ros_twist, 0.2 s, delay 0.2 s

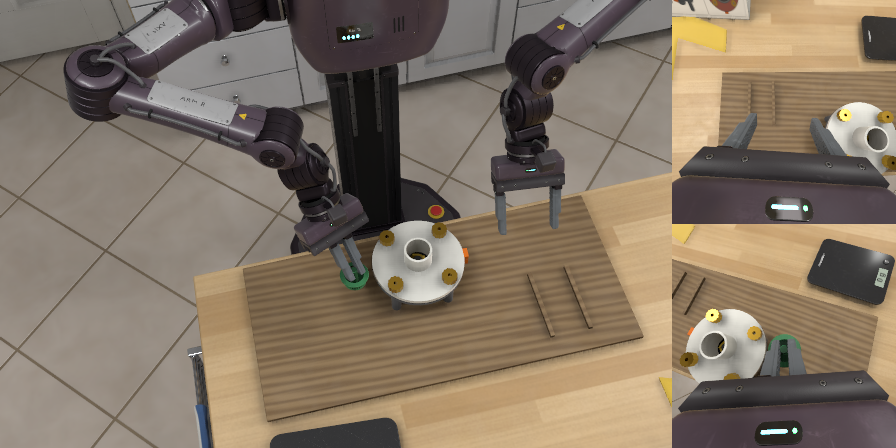R 502 -117 157, 52 24 -82, 42 -91 0, 10. L 493 188 185, 54 -5 -84, -8 -100 0, 76. Base. Camera 1159 -160 1366, -53 2 -85, 17 98 -8

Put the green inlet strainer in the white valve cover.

right_twist: {linear: {x: -0.056, y: 0.204, z: 0.044}, angular: {x: 0.00, y: 0.00, z: 0.00}}
right_gripper: {position: 0.000}
left_twist: {linear: {x: 0.000, y: 0.000, z: 0.000}, angular: {x: 0.00, y: 0.00, z: 0.00}}
left_gripper: {position: 0.076}
cmd_vel: {linear: {x: 0.000, y: 0.000}, angular: {z: 0.00}}
